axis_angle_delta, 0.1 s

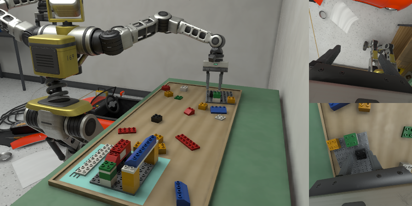R 237 -641 886, -19 -4 -98, -19 98 0, 44. L 288 364 1074, 0 0 -100, 0 -100 0, 110. Base. Camera -951 -834 1272, 86 36 -37, 38 -92 0

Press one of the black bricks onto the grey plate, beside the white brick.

right position: 0.1 0.1 -0.2; rotation: -0.21 0.98 0.00 13.7
left position: 0.0 0.0 0.0
base: 0.0 0.0 0.0
